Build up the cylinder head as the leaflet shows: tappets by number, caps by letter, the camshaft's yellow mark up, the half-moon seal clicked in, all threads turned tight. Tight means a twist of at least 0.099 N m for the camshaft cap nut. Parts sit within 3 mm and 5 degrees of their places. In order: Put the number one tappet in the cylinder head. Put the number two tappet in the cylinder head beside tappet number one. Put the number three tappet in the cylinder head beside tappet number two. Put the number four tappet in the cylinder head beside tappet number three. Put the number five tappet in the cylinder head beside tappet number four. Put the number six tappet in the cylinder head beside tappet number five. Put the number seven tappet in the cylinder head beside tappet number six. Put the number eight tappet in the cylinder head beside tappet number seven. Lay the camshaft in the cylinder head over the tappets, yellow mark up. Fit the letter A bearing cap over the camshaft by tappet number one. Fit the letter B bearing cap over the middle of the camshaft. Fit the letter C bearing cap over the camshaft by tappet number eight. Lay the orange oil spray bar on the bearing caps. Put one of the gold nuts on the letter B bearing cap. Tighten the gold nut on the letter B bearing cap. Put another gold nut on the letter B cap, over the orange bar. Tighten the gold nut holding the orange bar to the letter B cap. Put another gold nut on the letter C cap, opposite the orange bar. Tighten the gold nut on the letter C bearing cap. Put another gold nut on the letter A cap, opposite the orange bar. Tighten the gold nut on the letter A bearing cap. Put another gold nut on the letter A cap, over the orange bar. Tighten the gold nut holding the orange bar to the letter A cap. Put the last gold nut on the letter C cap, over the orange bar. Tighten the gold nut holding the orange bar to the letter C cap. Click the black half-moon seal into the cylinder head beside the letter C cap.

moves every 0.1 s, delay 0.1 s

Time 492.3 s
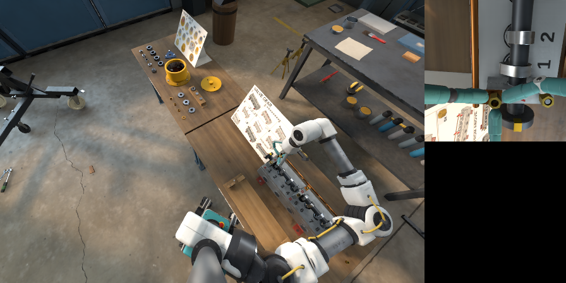C563 R592709328500600500401500485018t500484666i513508667m486507667e632653251

R499499499500423500500i501500500m500501500e501499498
R499499499500423500500i501500500
R499499499500424500500
R499498499500424500500m499500500
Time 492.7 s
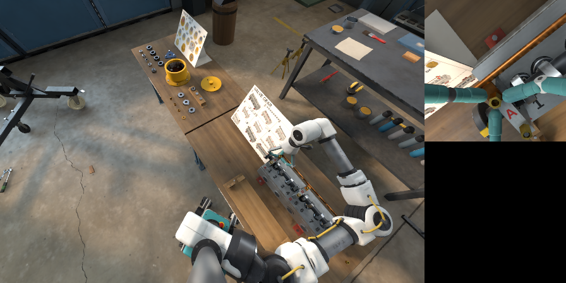C563 R592709328500600500447500415020t500483667i514508667m486508667e632652251

R499498500501424500500
R499499500501424500500
R498499500501424500500
R498499499500424499500e501498498
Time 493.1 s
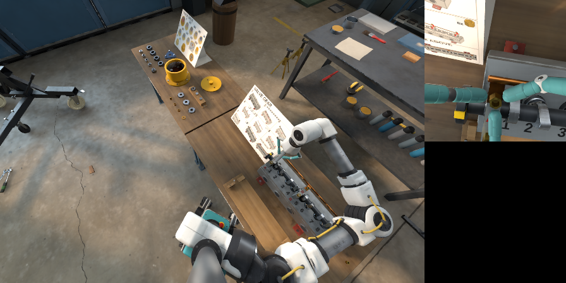C563 R592709328500600500519500402021t500483667i514508667m485508667e632653250

R498499499500423499500
R498499499500423499500
R499498500500423500500
R499498500500424500500
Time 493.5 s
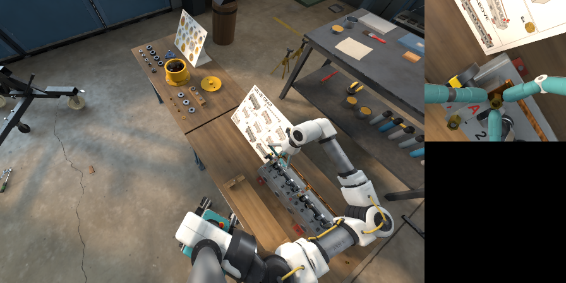C563 R592709328500600500591500459021t500483667i514508667m485508667e632652250

R499499500500424500500
R498499499500424500500
R498499499500424500500
R499499499500428499500e501498497
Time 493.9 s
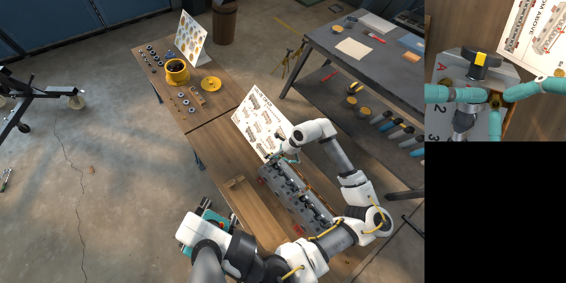C563 R592709328500600500591500542021t500483667i514508667m485508667e632653250

R499499500500447499500
hold
R498498500500489500500
hold
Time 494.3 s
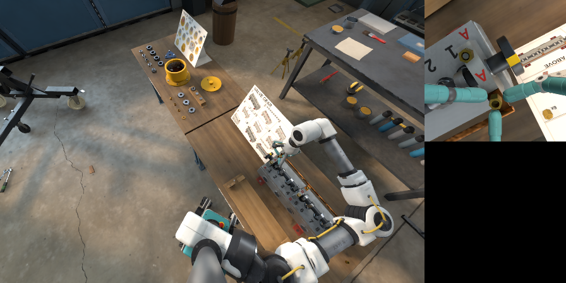C563 R592709328500600500546500589021t500483667i514508667m485508667e632652251

hold
hold
R499500499500506500500t500505500i496498500m504498500
R499501499500514500500
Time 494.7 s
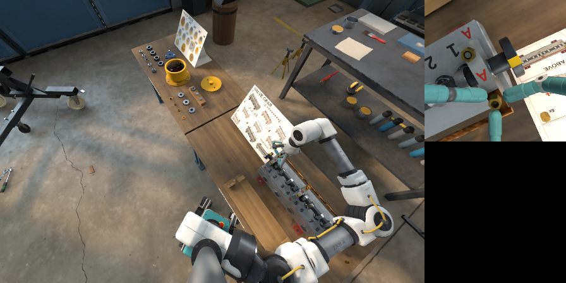C563 R592709328500600500544500590020t500483667i514508667m485508667e632652250

R499502499500534500500t500505500i496498500m504498500
R498501500500553500500t500505500i496498500m504498500
R498500500500567500500t500501500i499500500m501499500
R498499500500573500500t500503498i496498498m504497498
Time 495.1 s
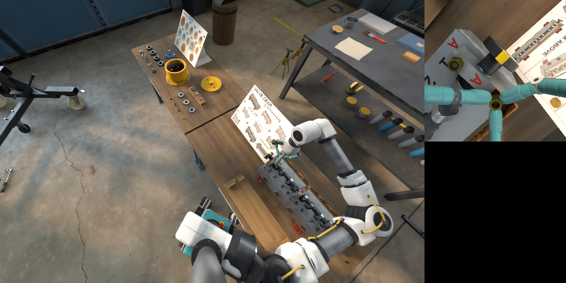C563 R592710328500600500575500566011t500489668i510506668m489507668e632653250

R499500500500576500500t500506495i493496495m507495495
R499499499500577500500t500507495i491494494m509494494e501499498
R499499499500577500500
R499498499500576500500
